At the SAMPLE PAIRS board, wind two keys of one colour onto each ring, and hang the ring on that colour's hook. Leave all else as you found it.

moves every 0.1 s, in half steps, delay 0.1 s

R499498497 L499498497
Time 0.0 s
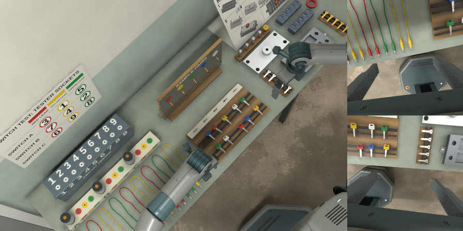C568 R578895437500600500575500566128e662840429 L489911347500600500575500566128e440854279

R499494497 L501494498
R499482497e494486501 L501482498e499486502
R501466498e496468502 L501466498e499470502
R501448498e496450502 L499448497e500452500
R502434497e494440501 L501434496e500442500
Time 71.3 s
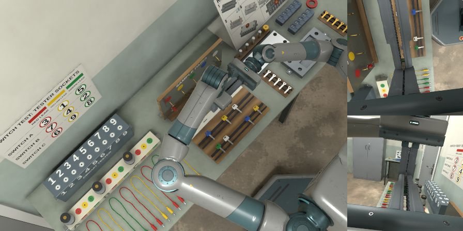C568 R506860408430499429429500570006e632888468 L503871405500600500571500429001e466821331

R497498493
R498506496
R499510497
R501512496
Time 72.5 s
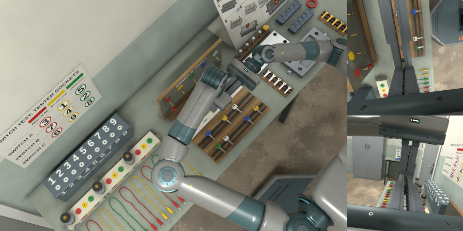C568 R505861407430500429429500570006e632888468 L503871405500600500571500430001e466821331

R508498506487500513500
R512498508474500524500
R515500510466500532500
R517502511461500539500e490648380
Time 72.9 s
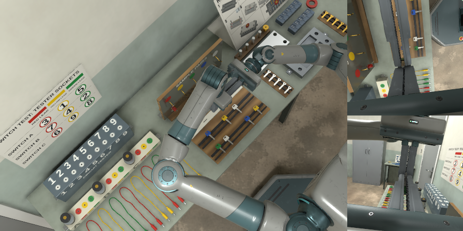C568 R506860408430491429429500570006e633895464 L503871405500600500571500429001e466821331

R517504514459500540500
R514506512465502534500
R510504510472502527500
R508502506483502518500
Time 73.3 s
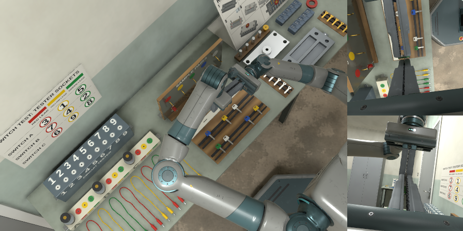C568 R509861411435462434428500570006e631917445 L503871405500600500571500430001e466821331

hold
hold
hold
hold
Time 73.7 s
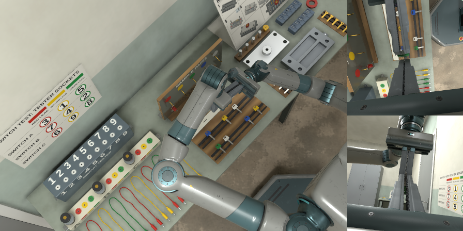C568 R509862411438453437429500570006e630923438 L503871405500600500571500429001e466821331

hold
hold
R501496498
hold
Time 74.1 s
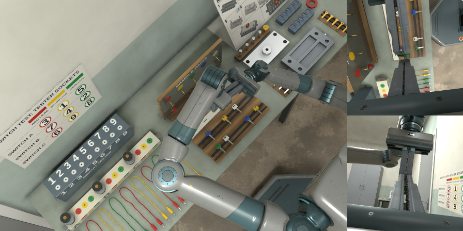C568 R509862411438453437429500570006e630922438 L503871405500600500571500429001e466821331

hold
R503498499500500500514
R503498499
hold
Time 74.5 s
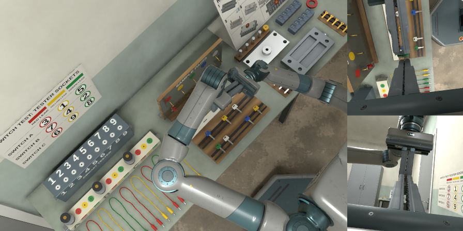C568 R509862412438453437429500570020e630922438 L503871405500600500571500430001e466821331

hold
hold
hold
R507502504 L497498493e499494494
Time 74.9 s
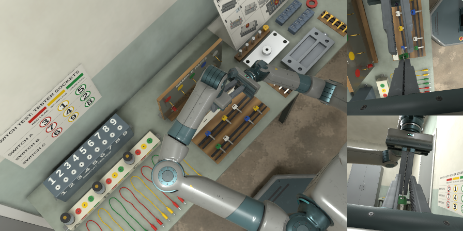C568 R509862412438453437429500570020e630922438 L503871405500600500571500429001e466821331

R519510515 L488498485e496478481
R534528528507496500500 L473498469e490476462
R550548534517492500500 L459498453e482486442
R553564529533484501500 L443498437e476500428
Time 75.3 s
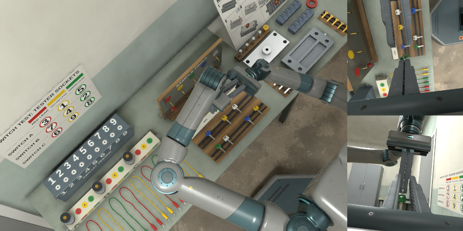C568 R512863414438453437429499570020e632922439 L501871403500600500571500429001e465818328

R547574513552478502500 L434498426
R538578494564472502500 L426498421
R531580483572470501500 L424498417
R527578478574468502500 L422500416
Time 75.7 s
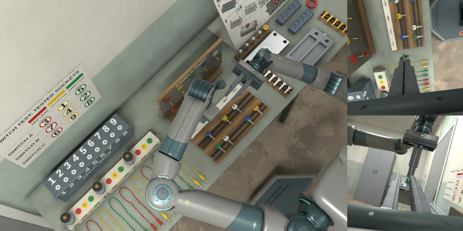C568 R519875417446470422422483560020e635916447 L491871393500600500571500429001e461819314

R525574478575468500500 L422498416
R522574479575468500500 L427498419e489510413
R517574478575468500500 L431498427e494506421
R514576476575468503500 L445498438
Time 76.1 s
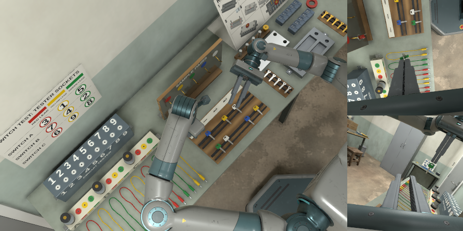C568 R524889413463511408413461530020e629901459 L476871378500600500571500429001e458821295

R512576475575468503500 L459498453
R509576472574468502500 L474498470
R504574469574470502500 L487498484
R499574466574470502500e426452503
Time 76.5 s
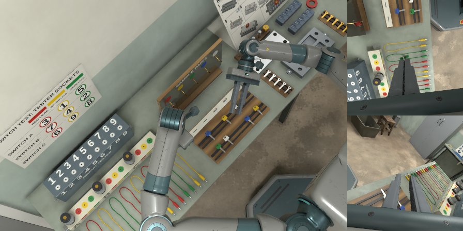C568 R525901409477544413411455501020e622893463 L470871371500600500571500429001e457822289

R493574461575470503500
R485574454575468503500
R478574447575468503500
R471574439574468502500
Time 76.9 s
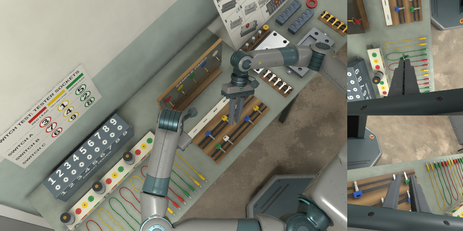C568 R524913403491576436414461467020e610886463 L469871370500600500571500429001e457822288

R466572436574470502500
R463568436571472502500
R464560439565474503500
R469548450554478503500
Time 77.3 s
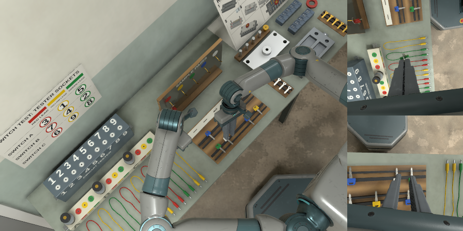C568 R517927391500597476424484437020e585878452 L469871370500600500571500429001e457822288

R477536463542482502500
R487522477528488502500
hold
hold
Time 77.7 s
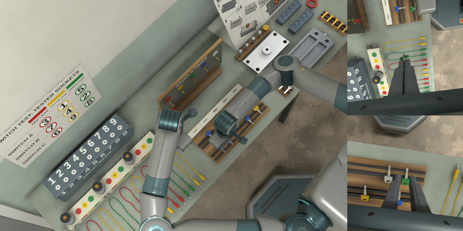C568 R513933385500600498430499428020e575876444 L469871370500600500571500429001e457822288

hold
hold
hold
hold
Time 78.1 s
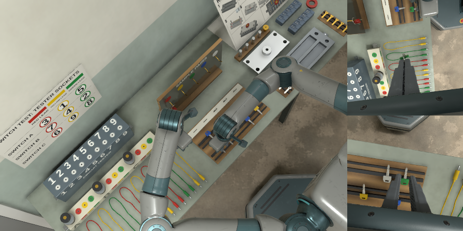C568 R513933385500600500431500428020e574876443 L469871370500600500571500429001e457822288

hold
R504500501 L504496501
L505496503
hold
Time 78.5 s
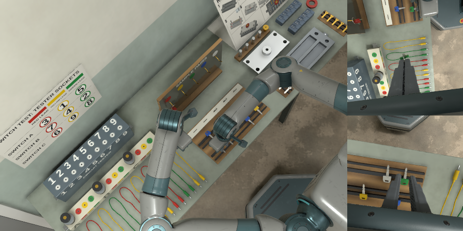C568 R513934385500600500431500428020e574876443 L469871370500600500571500429001e457822288

hold
hold
hold
R501514498
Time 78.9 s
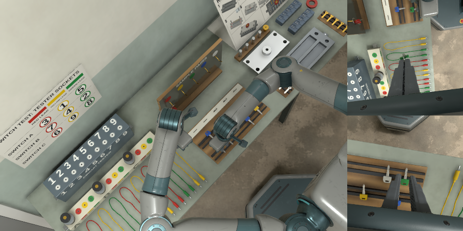C568 R513934385500600500431500428020e575876443 L469871371500600500571500429001e457822289

R501530498
R501548496
R501554496
R502550497502498501500
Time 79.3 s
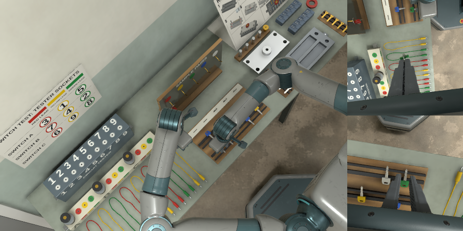C568 R513938385500600500431500428020e575878442 L469871371500600500571500429001e457822289

R503538499
R503522499
hold
hold
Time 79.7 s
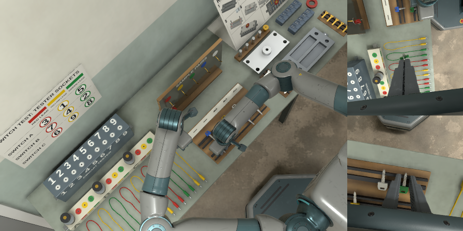C568 R513945384500600500431500427020e576881441 L469871371500600500571500429001e457822289

hold
R502502501500500500480
hold
hold
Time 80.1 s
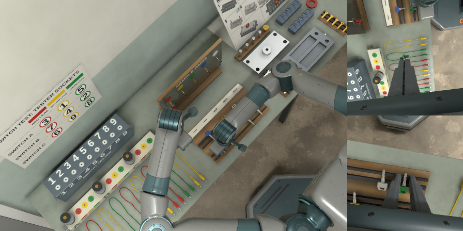C568 R513945384500600500432500427016e576881441 L469871371500600500571500429001e457822289

hold
hold
hold
R503482502 L513498509
R503458502498502499500 L524498521
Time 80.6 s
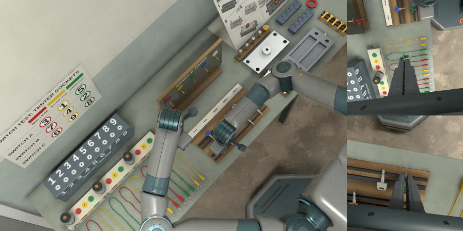C568 R513945384500600500432500427006e576881441 L469871371500600500571500430001e457822289

R507420507493506500500 L542498538
R516392516481514499500 L554498552
R528378534462526499500 L569496566
R538378548445538499500 L576496576
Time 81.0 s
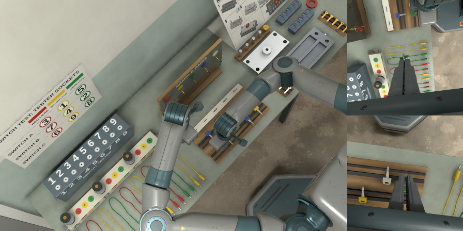C568 R514933386500600495428496430006e576877444 L475871377500600500571500430001e457821294

R544386559432548497500 L580498581e514488594
R545396565427552497500 L582498582e519486597
R543402565425552497500 L583498581e523484598
R541404564426552498500 L582498578
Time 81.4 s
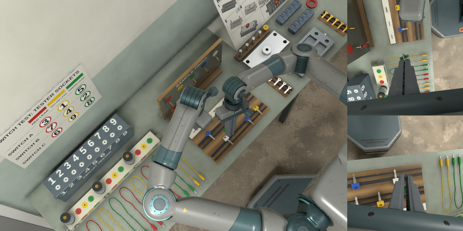C568 R520914395494592460413476457006e593878458 L488871390500600500571500429001e460819309

R535402562426552498500 L576498573
R526398561426554498500 L567498565
R517392557425554497500 L553498550
R506384552425554497500 L538498536
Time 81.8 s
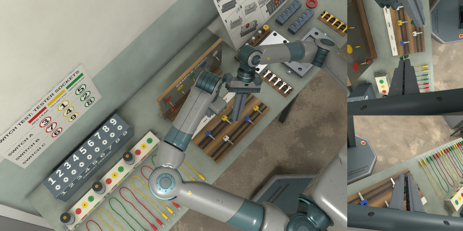C568 R526898405478569431406466496006e615884466 L500871402500600499571500430001e464817324

R491376545425556497500e579542498
R475368536426556495500e562542491 L510498507
R459360525426558495500
R444354515427556497500
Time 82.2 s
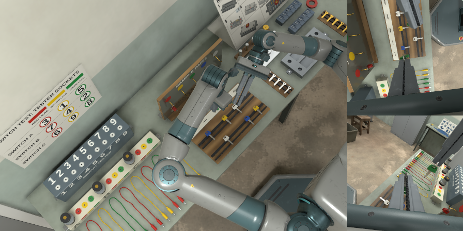C568 R524878413455538419411475538006e630890467 L503871405500600500571500430001e466817330

R432366500431552499500
R429388488438544502500
R438430474453528505500
R449466468471516507500
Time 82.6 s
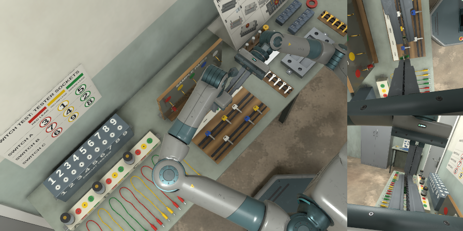C568 R514858414433509426426496567006e633894465 L504871405500600500571500429001e466817330

R470492473484506506500
hold
hold
hold
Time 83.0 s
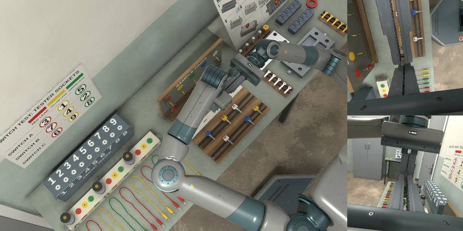C568 R508856410430500429429500570006e629898461 L503871405500600500571500429001e466817330

hold
R499498497
hold
R496498495 L499498497
hold
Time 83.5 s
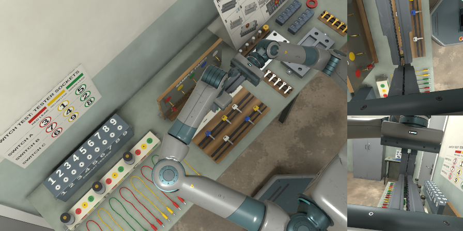C568 R508856410430500429429500570006e629898461 L503871405500600500571500429001e466817330

hold
hold
hold
R496500492
R489502488
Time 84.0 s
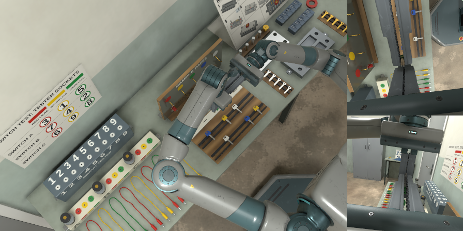C568 R508856410430500429429500570006e629898461 L503871405500600500571500429001e466817330

R487504484
R488508485
R492512490
R496516495
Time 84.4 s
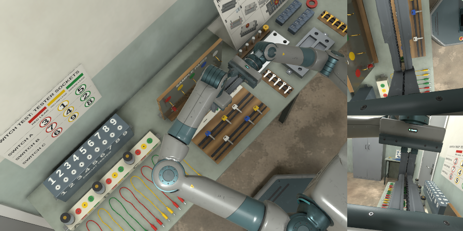C568 R506856408430500429429500570006e627899460 L503871405500600500571500429001e466817330

R501516498e496516488
R501516498 L502498497
R501514498
R501508498
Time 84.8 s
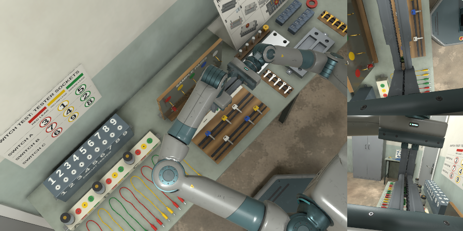C568 R505859408430500429429500570006e627901459 L503871405500600500571500429001e466817330

hold
L501498498
hold
hold
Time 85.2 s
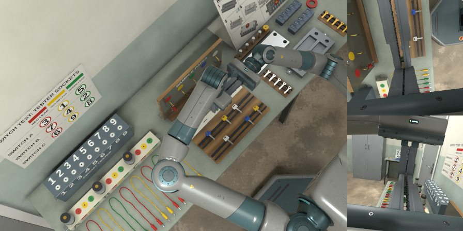C568 R505860408430499429429500570006e627902458 L503871405500600500571500429001e466817330

hold
R502500497 L501496498501500498500
L501496498507500493500
R502498497 L501498498515500486500
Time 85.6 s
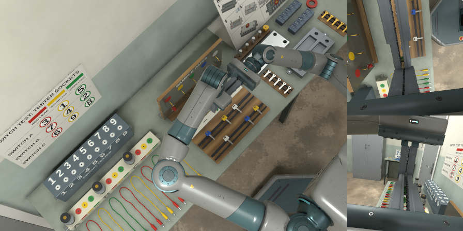C568 R505860408430499429429500570006e627902458 L503871405500600500571500429001e466817330

L501502498527500475500
L501504498538500465500
L503506499548500455500e459582385
R501496498 L503506499552500448500
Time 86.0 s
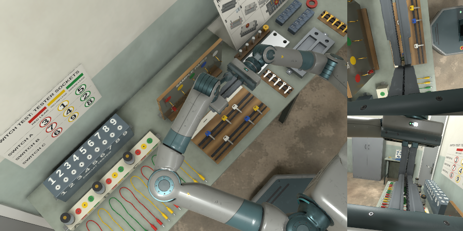C568 R505860408430500429429500570006e627902458 L503872405512599512571500429001e462823321

R501496498 L504506501557500445500
L506506502557500445500
L508506503558500443500
L509504504557500445500
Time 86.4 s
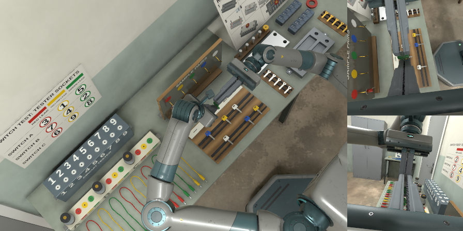C568 R505860407430500429429500570006e627902459 L504873406543580542571500429001e456845295

L508504506558500443500e519626404
L508502506557498445500
L508502506558498443500
L510502507557498445500
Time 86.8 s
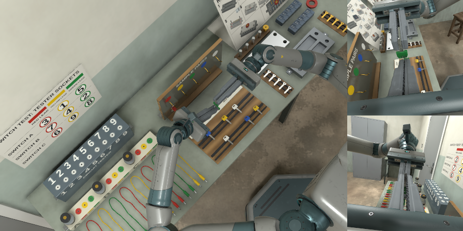C568 R505860407430500429429500570006e627901458 L505874407562551560570500429001e459860283

L509500508558500443500
L510498510558500443500
L510498510558500443500
L512496508557498445500e625696547
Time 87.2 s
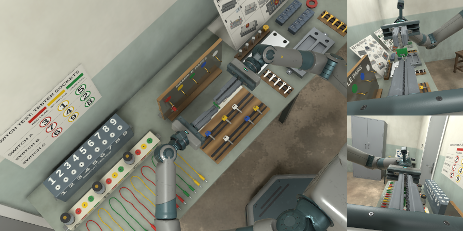C568 R505860407430500429429500570006e627901458 L506874408571509570570500429001e467885277

L510496507555498448500e645692567
L508494506550498452500e657676582
L508496503539500461500e639634580
L509496501529500471500e611594571
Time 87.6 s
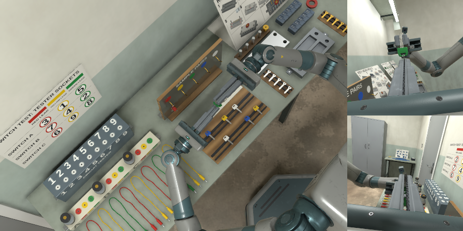C568 R505860407430500429429500570006e627901458 L507874409567467567571500430001e488914285

L507496500518500484500e571554548
hold
L503498499
L501498498501502498500
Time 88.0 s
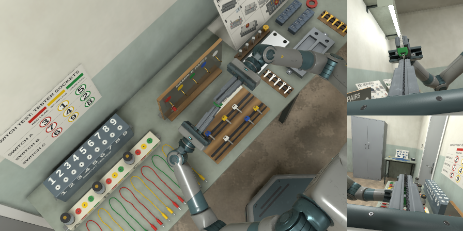C568 R505860408430500429429500570006e627901458 L507873409561450562571500430001e503927293

hold
hold
hold
hold
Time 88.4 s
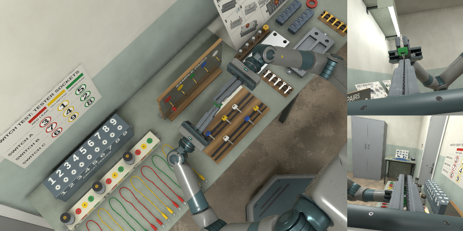C568 R505860408430500429429500570006e627901458 L507873409561450561571500429001e503927294

L503498499
R506498499 L504498501
hold
hold
